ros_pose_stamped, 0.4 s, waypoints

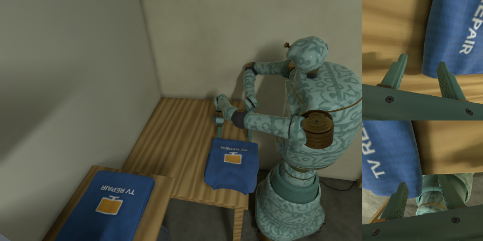R 290 -66 52, -7 34 -94, -1 -94 -34, 50. L 470 -65 51, 1 34 -94, -1 94 34, 50. Base. Camera 331 944 1042, 27 -72 -64, -96 -25 -12
right_pose: {position: {x: 0.2897, y: -0.0658, z: 0.0516}, orientation: {x: -0.984, y: -0.001, z: 0.037, w: 0.172}}
right_gripper: {position: 0.0498}
left_pose: {position: {x: 0.4700, y: -0.0647, z: 0.0511}, orientation: {x: -0.002, y: 0.985, z: 0.174, w: 0.004}}
left_gripper: {position: 0.0497}
base: {forward: 0.0000, left: 0.0000, turn_left: 0.000}

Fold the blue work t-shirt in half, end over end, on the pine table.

right_pose: {position: {x: 0.2898, y: -0.0860, z: 0.0636}, orientation: {x: -0.993, y: 0.002, z: 0.036, w: 0.108}}
left_pose: {position: {x: 0.4701, y: -0.0850, z: 0.0634}, orientation: {x: -0.002, y: 0.994, z: 0.114, w: 0.004}}
base: {forward: 0.0000, left: 0.0002, turn_left: 0.000}
